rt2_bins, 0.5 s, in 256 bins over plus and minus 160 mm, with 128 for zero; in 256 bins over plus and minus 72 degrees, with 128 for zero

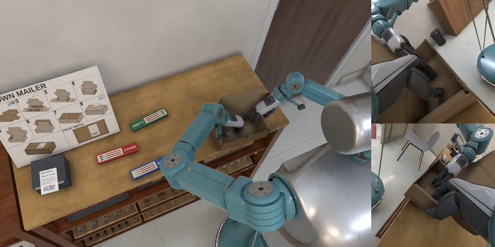R 439 -84 837, 0 1 -100, 8 100 1, 17, tips 16 34 123, 21 65 125, 4 66 125. L 434 54 817, 0 0 -100, 8 100 0, 34, tips 16 -22 124, 21 -71 125, 4 -72 125. Base. Camera -40 516 1964, 45 -23 -87, -40 -91 3

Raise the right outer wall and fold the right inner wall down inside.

0 153 128 127 127 128 133 252 128 133 126 128 125 126 128 126 128 148 128 128 128 128 133 159 128 129 128 128 127 127 128 127 128 128 128 128
